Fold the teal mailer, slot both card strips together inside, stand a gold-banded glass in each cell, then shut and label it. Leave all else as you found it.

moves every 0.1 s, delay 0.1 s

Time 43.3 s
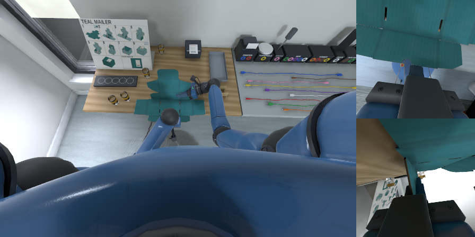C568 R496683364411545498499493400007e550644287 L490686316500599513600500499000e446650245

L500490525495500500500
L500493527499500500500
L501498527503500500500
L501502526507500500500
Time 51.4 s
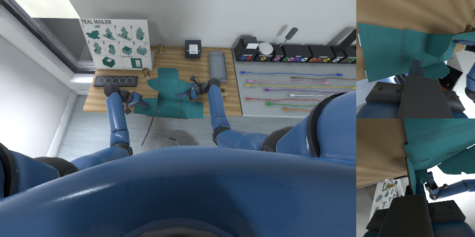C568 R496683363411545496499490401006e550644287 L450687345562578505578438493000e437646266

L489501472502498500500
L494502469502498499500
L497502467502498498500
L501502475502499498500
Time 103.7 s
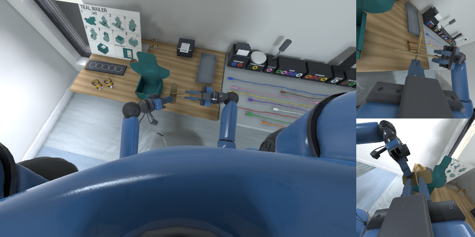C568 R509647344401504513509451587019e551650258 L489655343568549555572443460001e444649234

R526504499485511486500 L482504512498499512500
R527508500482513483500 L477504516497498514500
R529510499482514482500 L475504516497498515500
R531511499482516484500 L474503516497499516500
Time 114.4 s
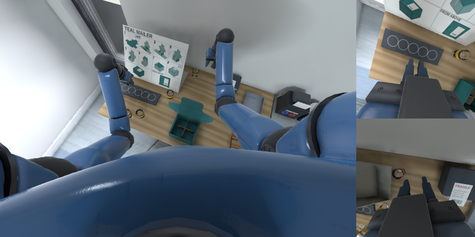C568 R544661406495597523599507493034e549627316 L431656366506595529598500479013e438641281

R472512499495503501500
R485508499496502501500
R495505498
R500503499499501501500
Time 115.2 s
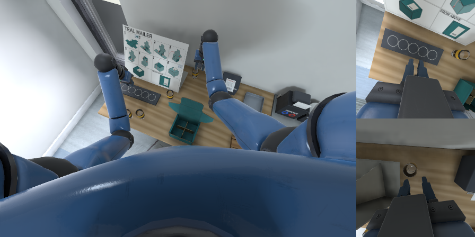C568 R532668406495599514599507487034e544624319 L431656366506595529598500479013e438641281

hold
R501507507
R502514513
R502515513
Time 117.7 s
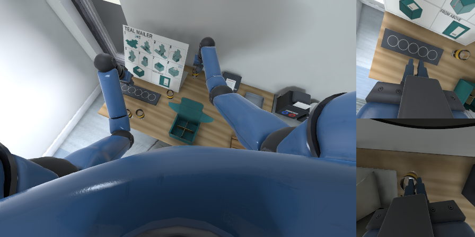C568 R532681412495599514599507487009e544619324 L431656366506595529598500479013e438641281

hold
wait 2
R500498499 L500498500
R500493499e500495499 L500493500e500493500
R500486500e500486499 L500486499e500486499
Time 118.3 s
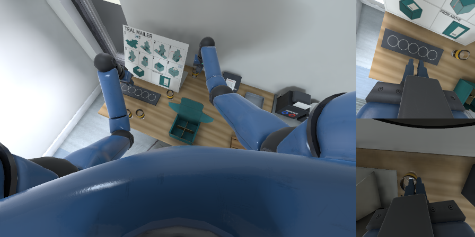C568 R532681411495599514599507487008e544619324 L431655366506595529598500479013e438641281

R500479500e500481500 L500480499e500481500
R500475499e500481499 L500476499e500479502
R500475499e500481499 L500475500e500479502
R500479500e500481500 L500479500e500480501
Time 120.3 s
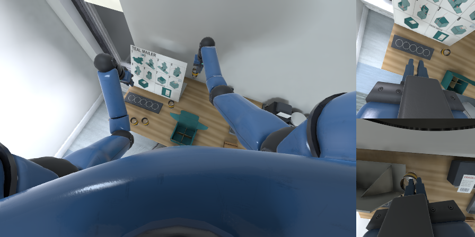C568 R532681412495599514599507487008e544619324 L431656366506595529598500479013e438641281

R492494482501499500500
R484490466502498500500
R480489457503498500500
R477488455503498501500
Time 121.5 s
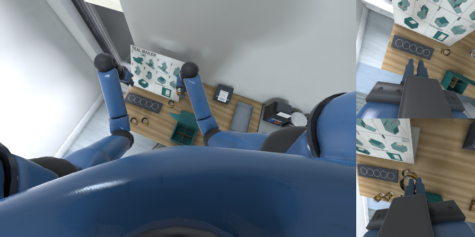C568 R504669364492597525599510497008e539644284 L431656366506595529598500479013e438641281

R464495464503497501500
R463497465503497501500
R466499466501495501500
R471502467499493500500
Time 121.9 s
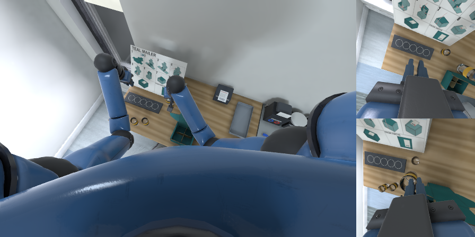C568 R488668348489595529599511502008e538647275 L431656366506595529598500479013e438641281

R478505470498492499500
R486508473497491499500
R495510475496491499500
R501511476497492499500
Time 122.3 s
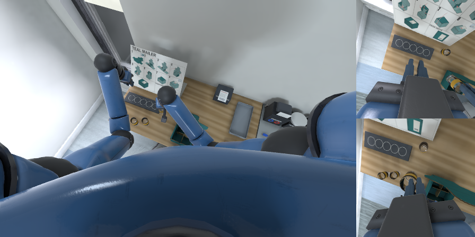C568 R480671335488596524599509514008e538648270 L431656366506595529598500479013e438641281

R509514474497492498500
R517517471496492498500
R525519469496491499500
R532520468497491499500
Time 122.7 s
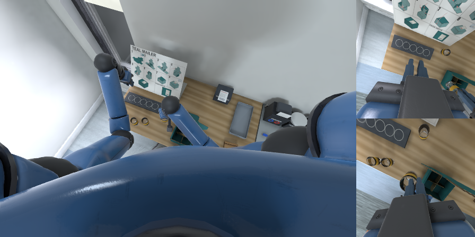C568 R485677323488598517596508526008e544649262 L431656366506595529598500479013e438641281

R537521469497492498500
R537520471497493498500
R530515477498495499500
R520510484499496499500
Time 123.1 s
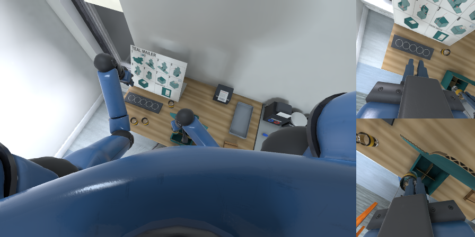C568 R500686310488599512593507537008e559649248 L430655366506595529598500479013e438641281

R510505492499498499500
R503501498
hold
hold
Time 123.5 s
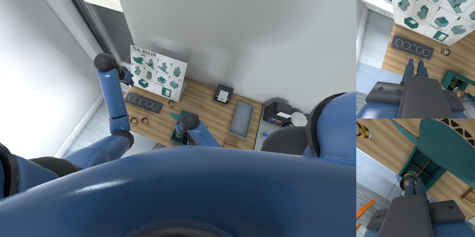C568 R505688307488599510592507540008e563648242 L431655366506595529598500479013e438641281

R499512502
R499526503500501500500
R499533502
R500535500
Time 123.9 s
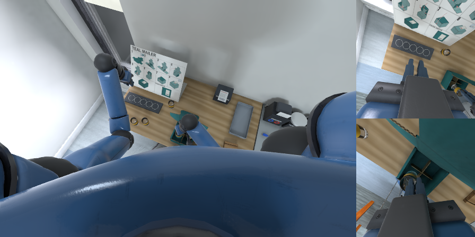C568 R504696308489599510592506539008e563648242 L431655366506595529598500479013e438641281

R500536499
R500534499
R500524500
R500512500500500501507
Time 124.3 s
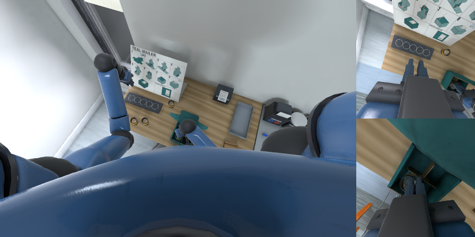C568 R504712307489599510592506539008e564648242 L431656366506595529598500479013e438641281

R500504500
hold
hold
hold
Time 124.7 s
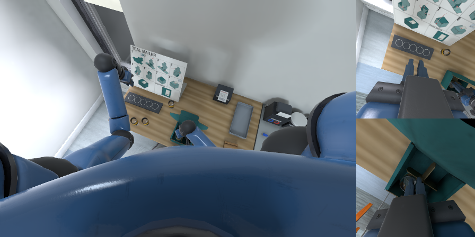C568 R504714308488599510592507539015e563648242 L431655366506595529598500479013e438641281

hold
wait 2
R500486500
R499472500500501500519
R495474503500502500500
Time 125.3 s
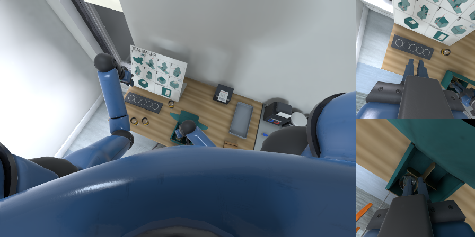C568 R504711308488599510592507539015e564648242 L431656366506595529598500479013e438641281

R489483508501504499500
R477484516501506499500
R467483523501507500500
R462484526501507500500
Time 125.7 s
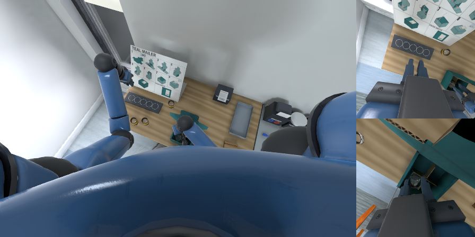C568 R498702312489599512594506533034e560649247 L430655366506595529598500479013e438641281

R461486528501506499500
R461488529501506499500
R464490529501507500500
R472494527502508500500
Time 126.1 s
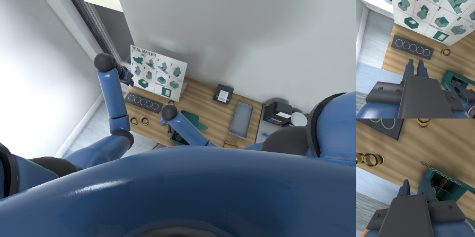C568 R481696323492599515597505523034e545649262 L431656366506595529598500479013e438641281

R481498525502507500500
R490501523501506499500
R497502523500507498500
R505504529499508498500
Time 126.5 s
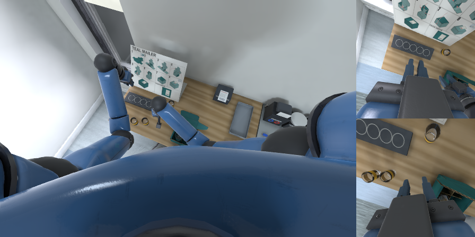C568 R472695335495598517599503513034e534647272 L431656366506595529598500479013e438641281

R512507535499509497500
R517508540499510496500
R518507542498510496500
R514506535498508496500
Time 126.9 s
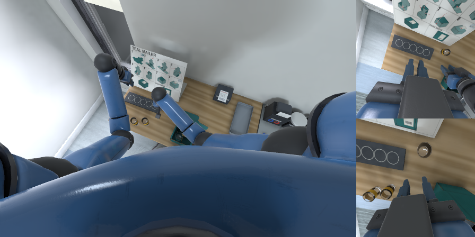C568 R476698350502599516600498499034e528643281 L431655366506595529598500479013e438641281

R509506524499507497500
R504505512500505498500
R501503504500503499500
R500501500
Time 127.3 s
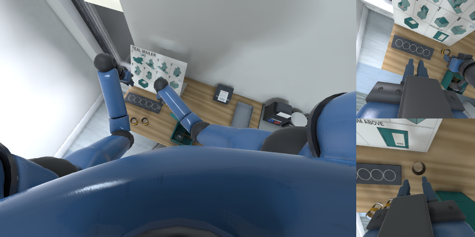C568 R480700361508599512599494488034e524638290 L431656366506595529598500479013e438641280

hold
hold
hold
R500507507
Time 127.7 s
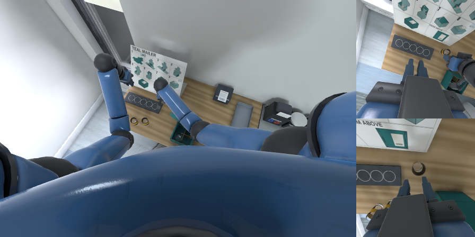C568 R480701362508599512599493487034e524638291 L431655366506595529598500479013e438641281

R499514513
R499516512500500499500
R499515508
R500516505501500500500
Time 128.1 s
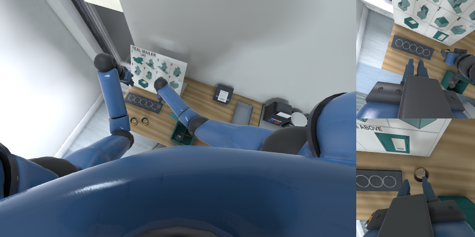C568 R480707366509599512599492487034e522636295 L431656366506595529598500479013e438641281

R500517502
R500514500
R500510500
R500506499
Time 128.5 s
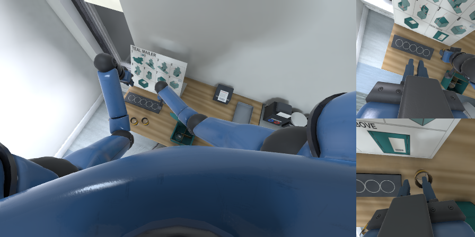C568 R480714367509599513599493487034e520634298 L431655366506595529598500479013e438641281

hold
hold
R500499500500500500495
hold
hold
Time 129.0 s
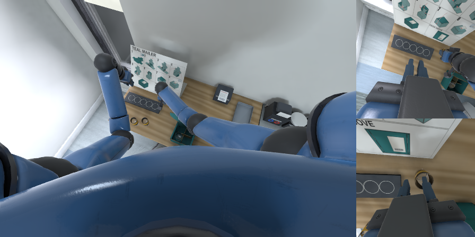C568 R480715367509599513599493487034e520633298 L431656366506595529598500479013e438641281

R500500500500500500495
R500500500500500500495
R500500500500500500495
R500499500500500500495
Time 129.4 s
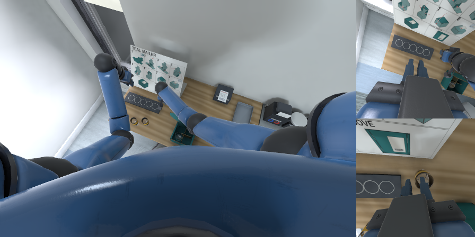C568 R480715367509599513599493487022e520633298 L431656366506595529598500479013e438641281

R500499499500500500495
R500500499500500500495
R500500500500500500495
R500500500500500500495
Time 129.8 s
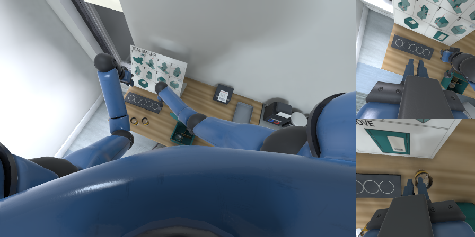C568 R480715367509599513599493487012e520633298 L431655366506595529598500479013e438641281

R500500500500500500497
R500500500500500500497
hold
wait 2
R498491497501498501500
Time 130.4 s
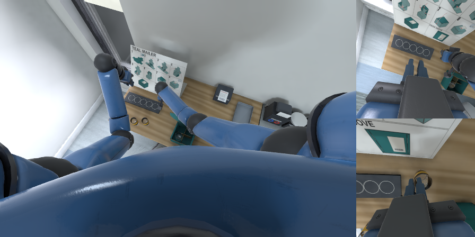C568 R480715367509599513599493487008e520633298 L431655366506595529598500479013e438641281

R494482493502496501500
R489478485502495501500
R486477477502494501500
R483477469502494501500
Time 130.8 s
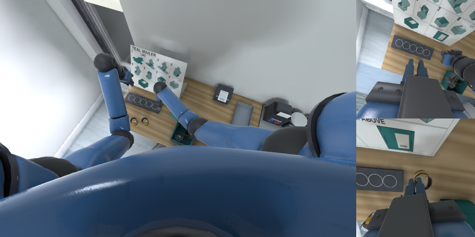C568 R477708364507599516599494492008e522637292 L431656366506595529598500479013e438641281

R481478463502494501500
R484480459502494502500
R488482457502494502500
R494484457502494501500
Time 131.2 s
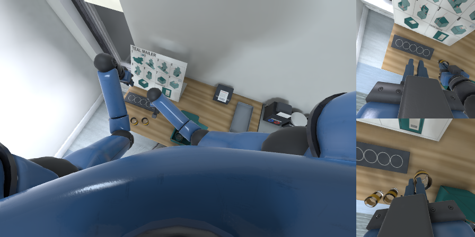C568 R470698348503598520600497501008e526642281 L431656366506595529598500479013e438641281

R499486459502494501500
R506488463501494500500
R511490466499494499500
R517492468498493499500
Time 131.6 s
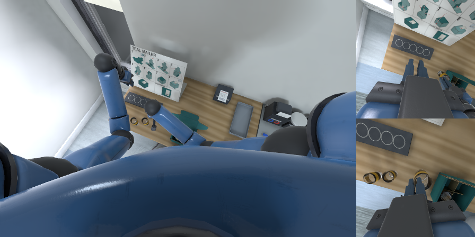C568 R470692330500597523599498511008e533647269 L431655366506595529598500479013e438641281

R523493470498493498500
R529494473498493498500
R535495474498493498500
R541497477498492497500
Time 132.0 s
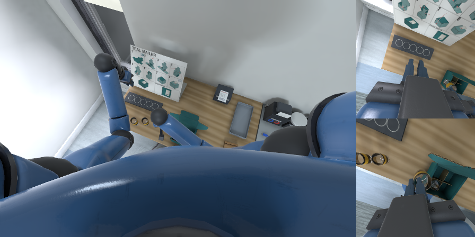C568 R480689316499598520598496521008e544649261 L431656366507595529598500479013e438641281

R545499480498492497500
R547500483498493498500
R546501486498493498500
R535501490499495498500
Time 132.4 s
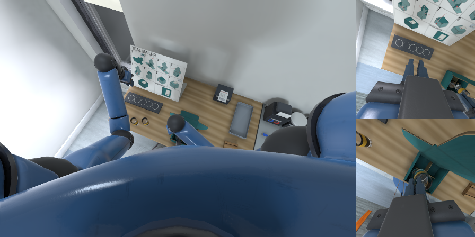C568 R499688307500599517594494533008e560649249 L431655366506595529598500479013e438641281

R523501494499497498500
R511500498
hold
hold
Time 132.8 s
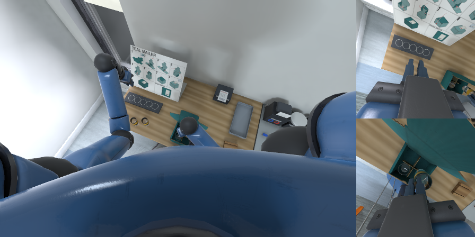C568 R510688305501599515592493538008e566647242 L430655366506595529598500479013e438641281

hold
R504506509
R508512518500499500500
R507514515
